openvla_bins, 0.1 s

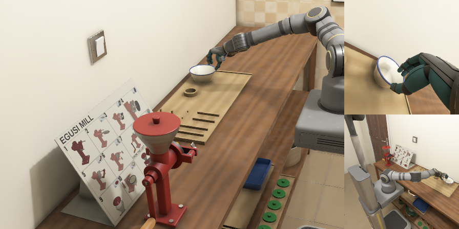R 179 -215 2078, -13 71 69, -57 -62 53, 30, tips 13 18 104, 18 61 105, 3 61 105. Base. Camera 909, -8 -88 -47

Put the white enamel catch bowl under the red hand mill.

127 134 132 128 128 128 81 128 128 128 128 128 128 128 128 128 128 128 128
